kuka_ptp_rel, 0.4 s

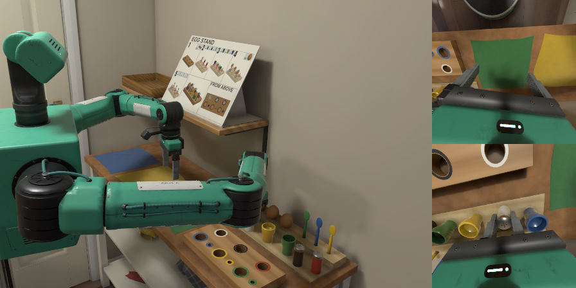R joints 86 12 -97 70 -91 81 -134, 675 -12 53, -1 0 -100, -21 98 0, 29. L joints 87 51 -80 125 93 -97 75, 460 200 178, 0 0 -100, 0 100 0, 110. Torso joints 591. Base. Camera 116 -977 741, 38 86 -35, 92 -39 3

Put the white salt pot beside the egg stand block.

R: PTP_REL {A1 0.35, A2 0.34, A3 0.39, A4 0.42, A5 0.36, A6 0.18, A7 -0.01}
R: GRIP(22.3)
